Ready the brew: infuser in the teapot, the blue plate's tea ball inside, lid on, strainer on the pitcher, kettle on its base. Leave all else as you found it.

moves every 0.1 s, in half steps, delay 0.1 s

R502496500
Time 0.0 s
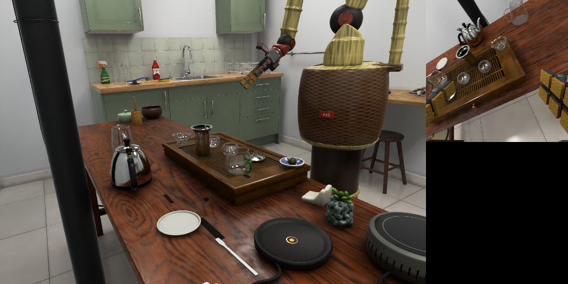C517 R540526572430556456475539589132e616388589

B503497500
B512488500
B523476500
R492502501 B533466500
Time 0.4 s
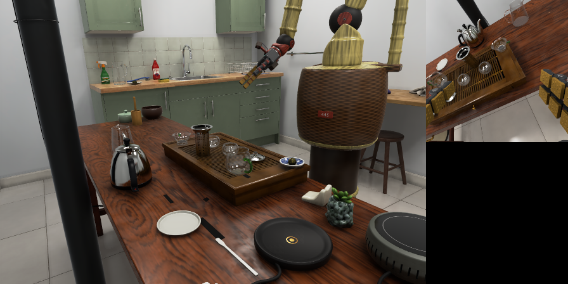C517 R538525572430556456475539589132e613388589

B538460500
B540458500
B537461500
B530468500
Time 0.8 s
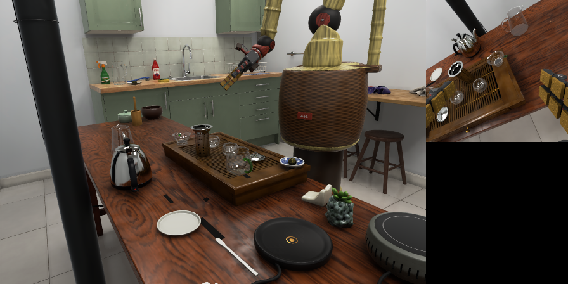C517 R513526570430556456475539589132e592388587

B520479500
hold
hold
hold
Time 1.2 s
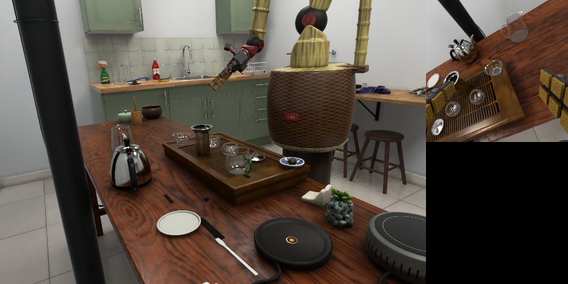C517 R503526569430556456475539589132e581388586

hold
hold
hold
hold
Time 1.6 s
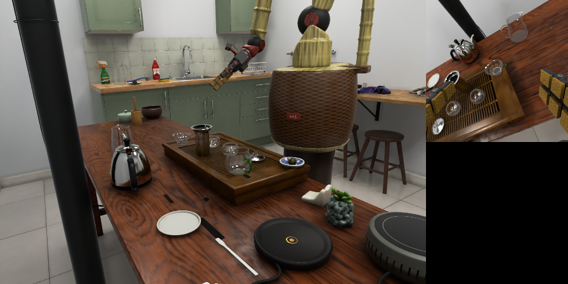C517 R504526570430556456475539589132e580388586

hold
R506474498
R503454492502502496478
R502456468507508487500
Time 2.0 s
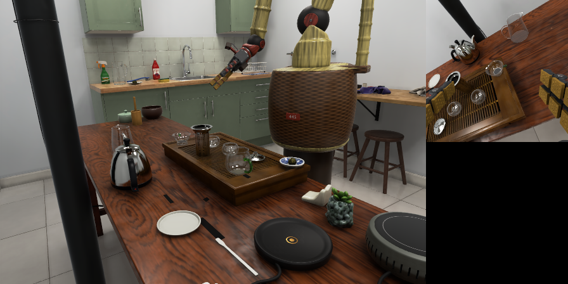C517 R504523569430556456475539589132e581387586

R504474442512514477500
R506494425514516473500
R507506427514514473500
R507516429516512473500e516490469
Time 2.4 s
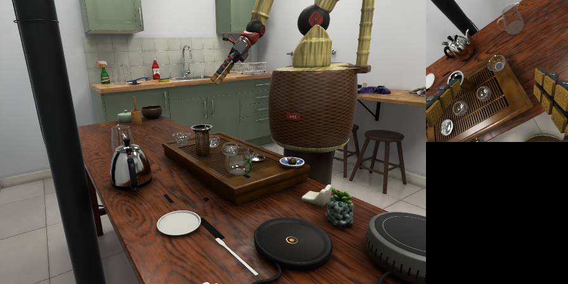C517 R504520557436570468491534593115e593378575

R505518427518512471500e504496472
R506520421518512469500
R510522417518512469500
R509520411520510470500e463518459
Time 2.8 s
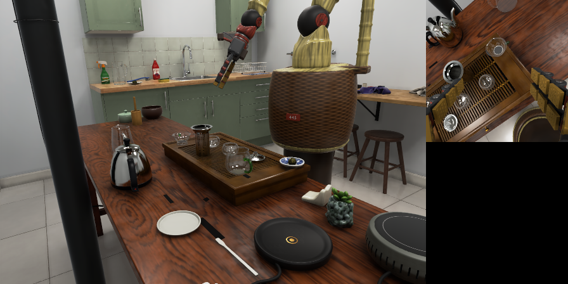C517 R505524541450585483506523597110e595378569

R509522403524510472500e431510439
R504526397525510482500
R504532393522508496500
R505526405517504513500
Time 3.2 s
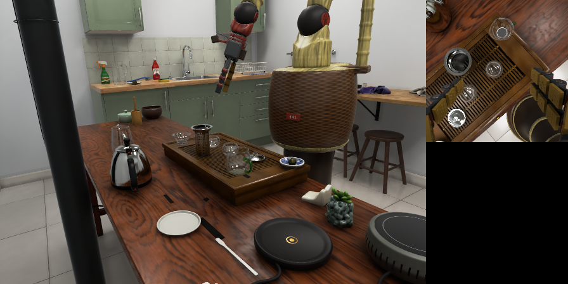C517 R506529520464593502517505598110e587383558

R507518427512500527500
R504516446507498538500
R501518454505498542500
R499526456503498542500e503560456
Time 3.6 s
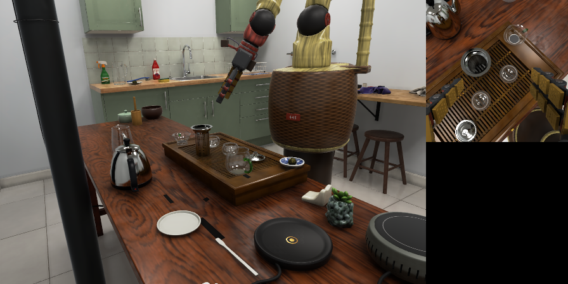C517 R507534505447584511518498598110e589396550

R495530460505498540500e489550437
R495530466505498534500
R498526478502498526500e495542456
R501510490499498516500e496522472
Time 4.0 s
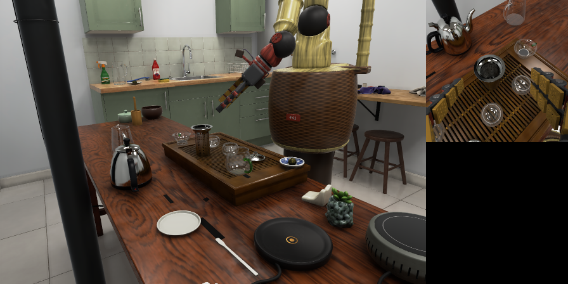C517 R506540496428568515519499598110e589407540

Re497510484
hold
hold
hold
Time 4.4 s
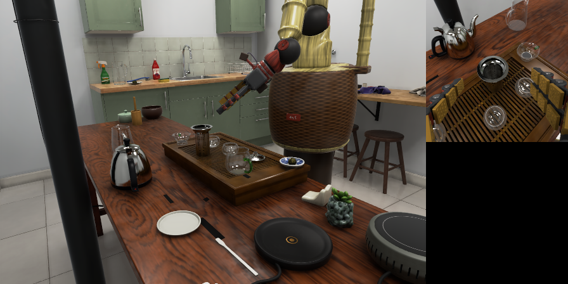C517 R507541496424564514518500598110e588410537

hold
hold
R498496506
hold
hold
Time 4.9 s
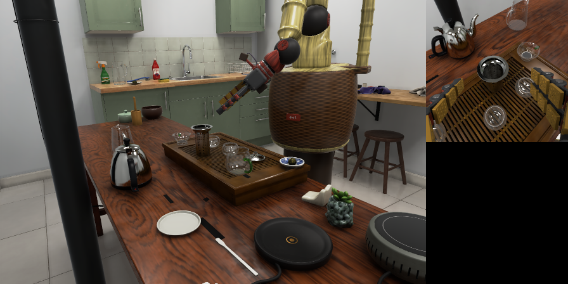C517 R507541496425564514518500598110e588410537

hold
hold
R482512501e482510479
R464528501e465520465
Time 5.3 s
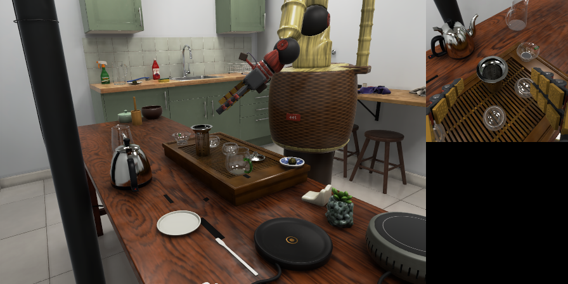C517 R506541496425564514518500598110e588410537

R448546500e448530454
R444550498
R448544502
R458534507
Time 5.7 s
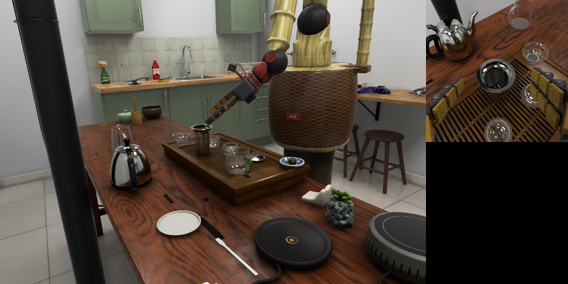C517 R496550495425564514518499598110e580415530

R471524510
R481516507
R490506505
R496500502
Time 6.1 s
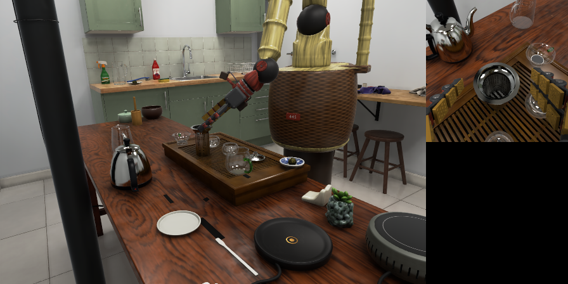C517 R490555496425564514518500598110e575420528

hold
R500498502500500500463
hold
hold
hold
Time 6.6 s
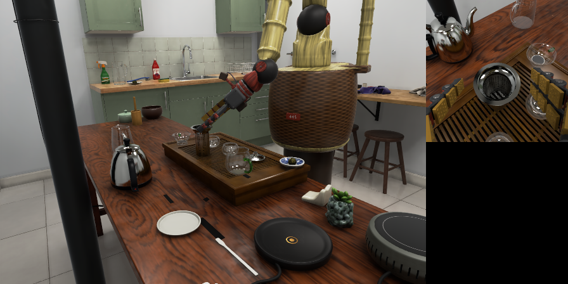C517 R490556496425564514518500598108e574421528

hold
hold
hold
hold
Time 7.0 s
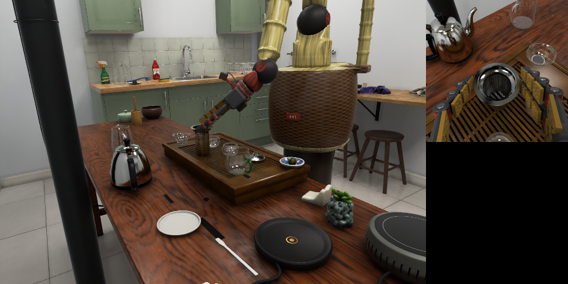C517 R490556496425564514518500598077e574421528

hold
R500496502500500500495
hold
hold
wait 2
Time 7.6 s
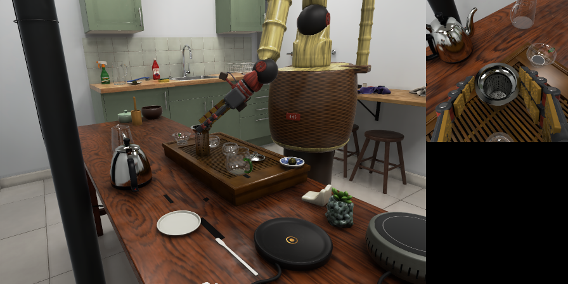C517 R490556496425564514518500598076e574421528

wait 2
R498476504
R491454509
R465440521498504500500
R439444539500510500500
R416456550500514500500
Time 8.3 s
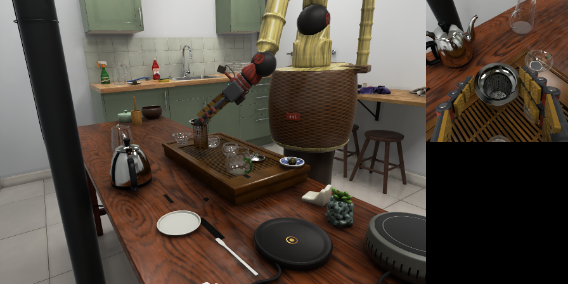C517 R487548498425564514519500598076e575416532

R404466555500514500500
R402472558500514502500
R404468557500514502500
R408468557500514502500
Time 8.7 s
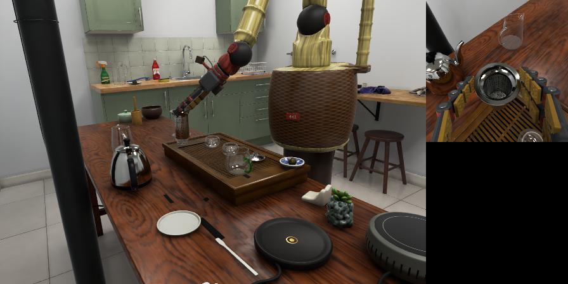C517 R468541508427565521528500596076e567413535

R406468557500514502500
R406470557500514502500
R404470555500514502500
R406470555500514500500
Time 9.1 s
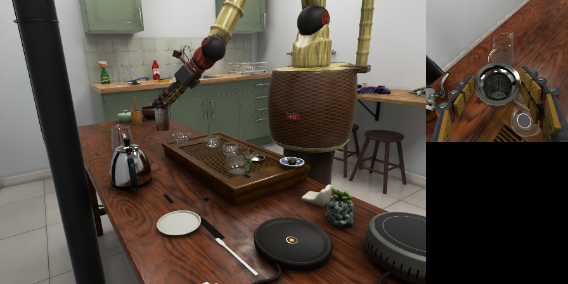C517 R449536520429564528537500593076e557413538

R406470555500514500500
R406470555500514502500
R406474555500514502500
R406478555500514502500
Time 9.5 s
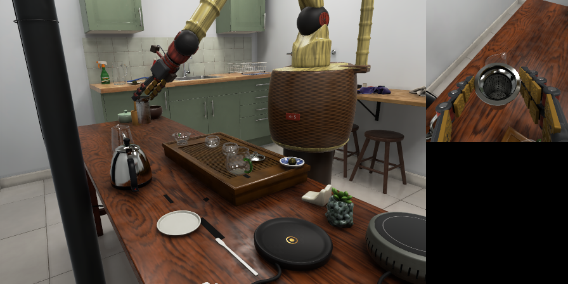C517 R431531530432565534545500589076e545414541

R406482555500514502500
R410494553502514502500
R417504548502514502500
R439514539500510502500
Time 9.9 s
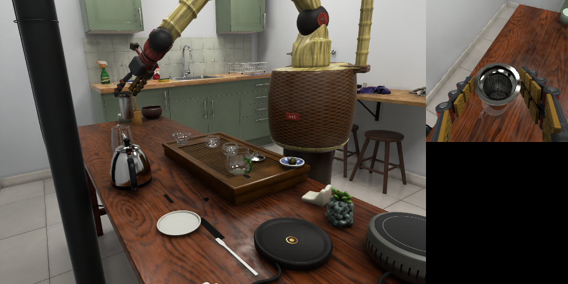C517 R409528543436565542555500584076e532420543

R460516523500506502500
R485508511
R500500502
hold
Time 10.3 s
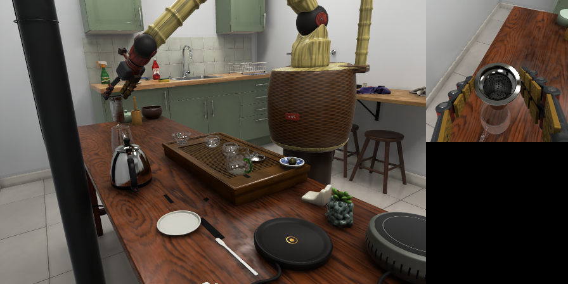C517 R399532549439564546560499580076e524427544

hold
hold
hold
hold
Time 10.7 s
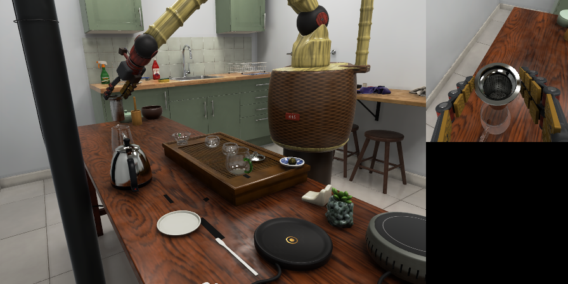C517 R399531549438564546559500580076e524427544

R506494498
hold
hold
hold
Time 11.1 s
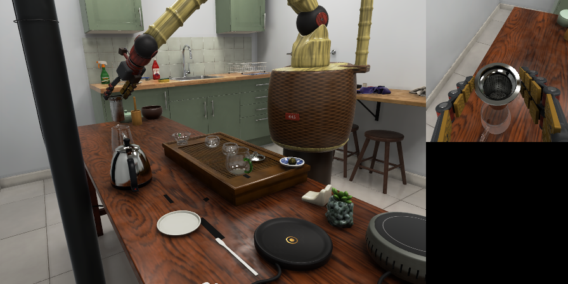C517 R399531548438564546559500580076e525427544

R509504483
R516516469
R516536471
R511552487
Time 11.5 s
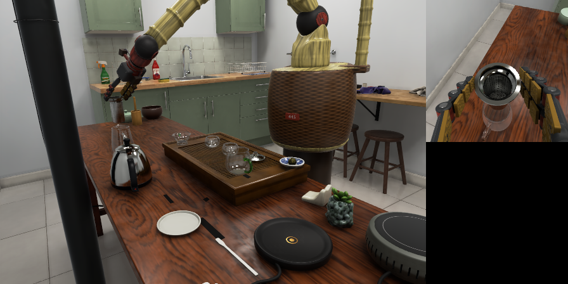C517 R400533545438564546559500580076e525428542

R506570498
R504580500
R504584502
R504576500
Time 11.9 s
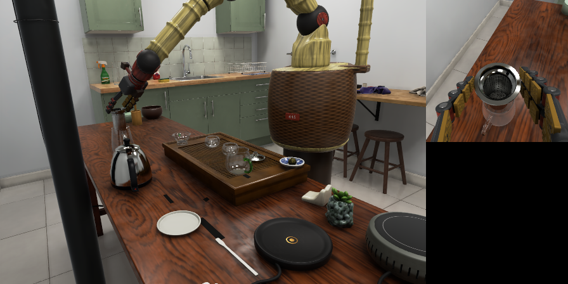C517 R401547543439564546560499580076e522438540

R506556500
R506536500
R504524502
R502520502
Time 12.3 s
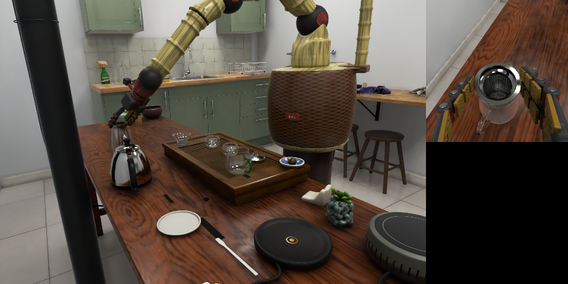C517 R401560543438564546560500580076e520447539

R502510500
hold
R504496500
hold
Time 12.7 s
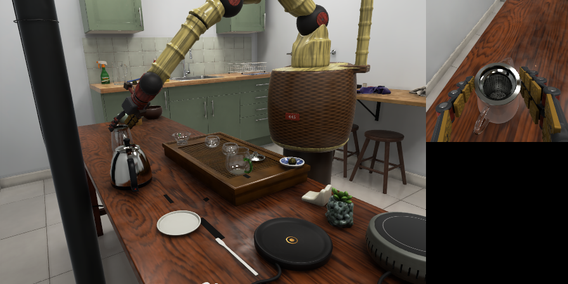C517 R401564543438564546559500580076e519450539

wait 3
R504496502
hold
Re492500497
hold
hold
R504498500
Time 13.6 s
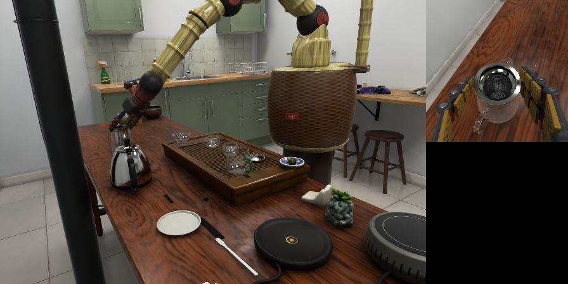C517 R401564543438564546559500580076e519450539

R504500500498500500517
hold
hold
hold
hold
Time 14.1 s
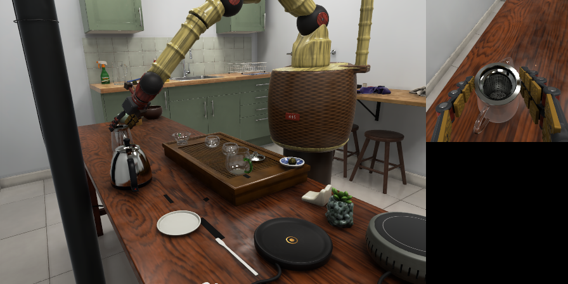C517 R402564543438564546559500580076e519450539

R502500502
hold
hold
hold
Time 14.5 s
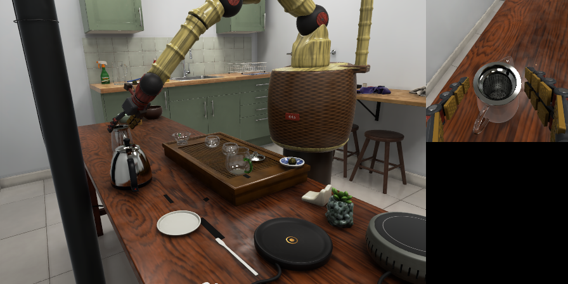C517 R401564543438564545559500580093e519450539

hold
R506472500
R514450495500498500460
R541440479498490496460
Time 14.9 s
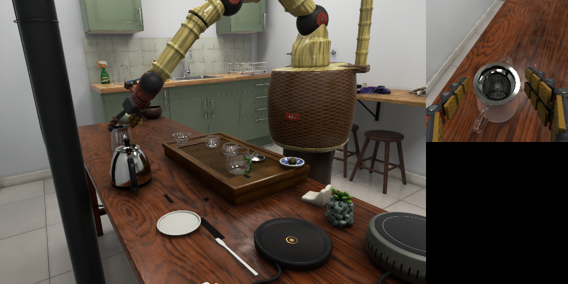C517 R402562543438564545559500581093e519449540

R573456462495480490460
R593472451495474486500
R602488448495472484460
R606500444495470482460
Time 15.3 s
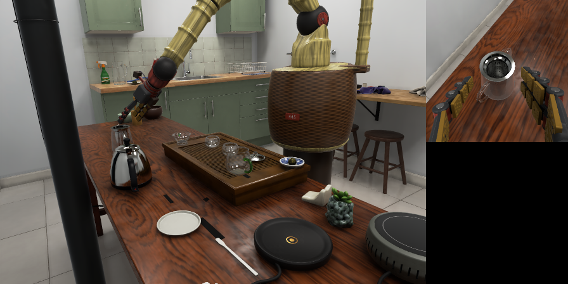C517 R416554535437569534547499588077e528433540

R606502444497468482460
R604500444497468482466
R606500444499468482500
R606498444499470480500
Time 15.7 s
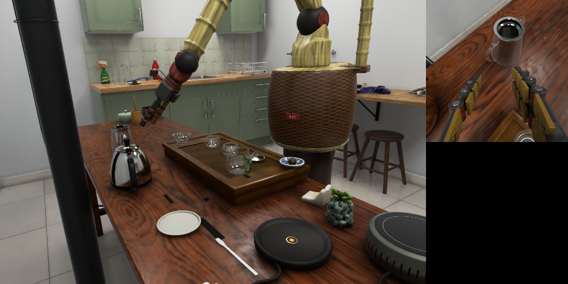C517 R437555524439577519526498597053e539422540

R608500444500470480500
R606500444501468482500
R608502444501468482500
R608500446503468482500
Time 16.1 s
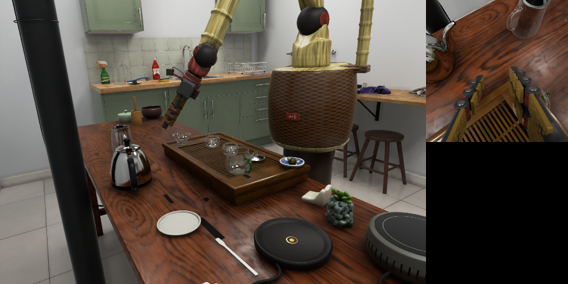C517 R458555512446584506504495600039e548413538

R606498446505468482500
R606498444505468482500
R606500444505468484500
R606500444507466483500
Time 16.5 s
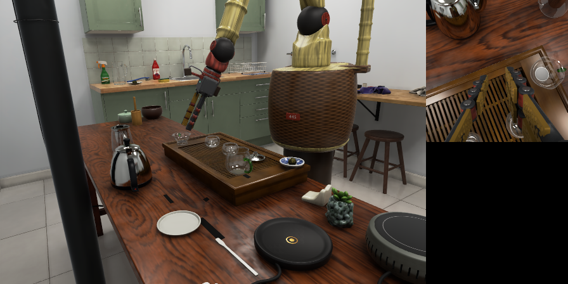C517 R479555500455589498482493598030e554404534

R606500446509466483500
R606500446509468483500
R606502446509468483500
R606500446509468485500
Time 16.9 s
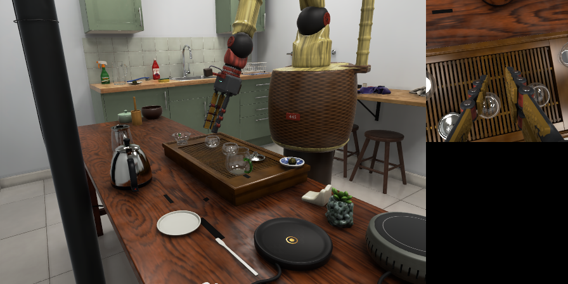C517 R500555489465594495459490591030e558397526

R606500446511466485500
R606500448511466487500
R604502448511466487500
R604502448513466487500
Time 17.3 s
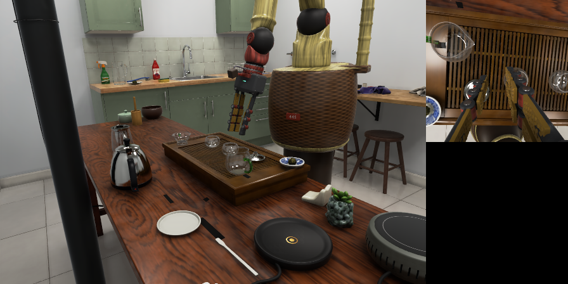C517 R521555477474597495439488578030e562392514

R604502448513466489500
R606502448513466489500
R605502450515468491500
R601502452515468491500
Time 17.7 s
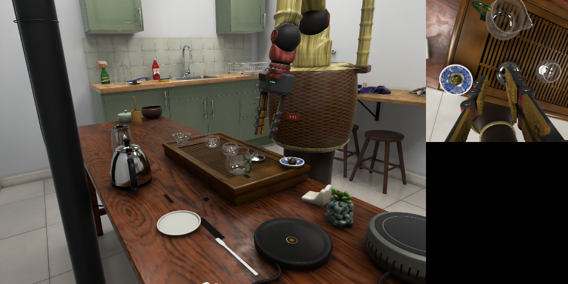C517 R543555466482598500422485560030e571390502

R591502455514470493500
R574500464510476493500
R552500474508484495500
R527498488504490496500
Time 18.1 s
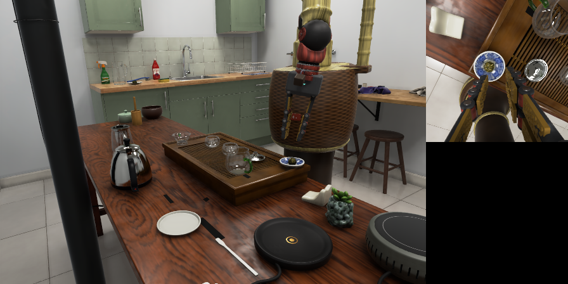C517 R560556457484599506411483543030e582391494

hold
hold
hold
hold
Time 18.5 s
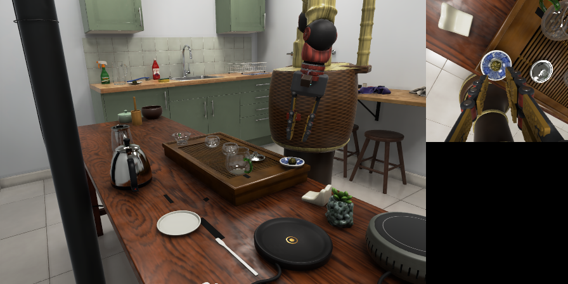C517 R562556456486599507410484540030e584392493

hold
R500498502
R498498504
R496498504
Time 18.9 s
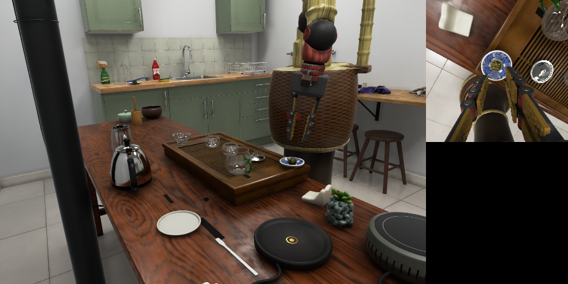C517 R562556456486599507410484540030e584392493

hold
hold
hold
R498516502
R496536500
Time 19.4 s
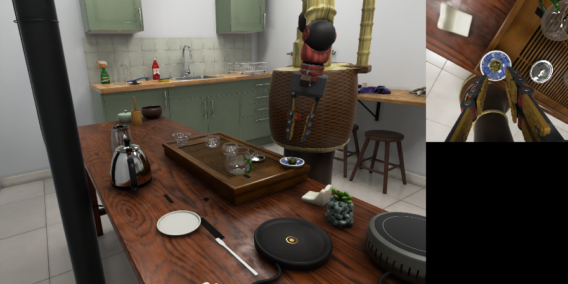C517 R561556456486599507410484540030e584392493

R492556501
R492558499
R492554505
R494540504
